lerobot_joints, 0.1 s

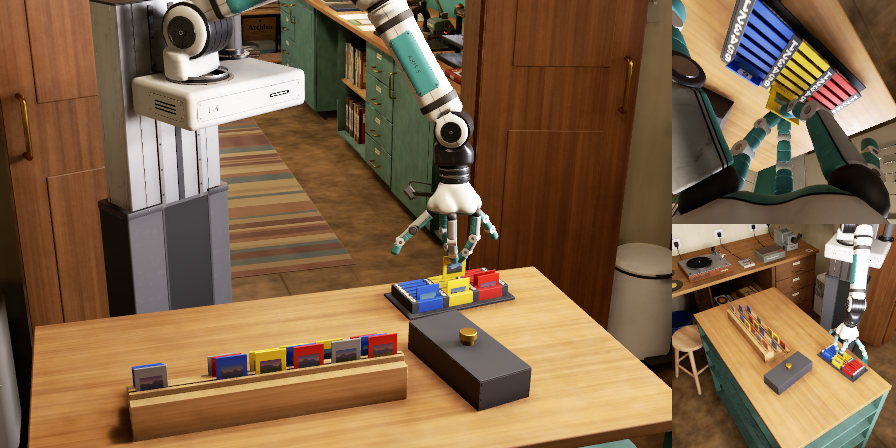R joints -20 56 91 -12 28 -19, 627 180 107, 12 -6 -99, 66 75 3, 148, tips 0 -119 127, 7 -2 145, 69 95 129, -6 9 147, -10 -4 147. Torso joints 860. Base. Camera 1634 -1193 858, -65 66 -38, 72 70 0
{"j1.pos": -19.8, "j2.pos": 55.6, "j3.pos": 91.0, "j4.pos": -11.7, "j5.pos": 28.3, "j6.pos": -19.0, "grip.pos": 94, "thumb_x.pos": 0.0, "thumb_y.pos": -118.7, "thumb_z.pos": 127.0, "index_x.pos": 6.6, "index_y.pos": -2.3, "index_z.pos": 144.8, "middle_x.pos": 68.9, "middle_y.pos": 94.6, "middle_z.pos": 129.4, "ring_x.pos": -6.0, "ring_y.pos": 8.8, "ring_z.pos": 147.4, "little_x.pos": -10.1, "little_y.pos": -3.9, "little_z.pos": 147.2, "t1.pos": 859.8, "forward.pos": 0.0, "left.pos": 0.0, "turn_left.pos": 0.0}

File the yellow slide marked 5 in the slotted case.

{"j1.pos": -20.0, "j2.pos": 57.3, "j3.pos": 90.2, "j4.pos": -11.7, "j5.pos": 27.1, "j6.pos": -18.8, "grip.pos": 91, "thumb_x.pos": 0.0, "thumb_y.pos": -118.9, "thumb_z.pos": 126.8, "index_x.pos": 1.8, "index_y.pos": -0.5, "index_z.pos": 141.8, "middle_x.pos": 69.2, "middle_y.pos": 94.8, "middle_z.pos": 129.1, "ring_x.pos": -3.3, "ring_y.pos": 3.5, "ring_z.pos": 144.3, "little_x.pos": -6.1, "little_y.pos": -1.9, "little_z.pos": 145.1, "t1.pos": 859.8, "forward.pos": 0.0, "left.pos": 0.0, "turn_left.pos": 0.0}
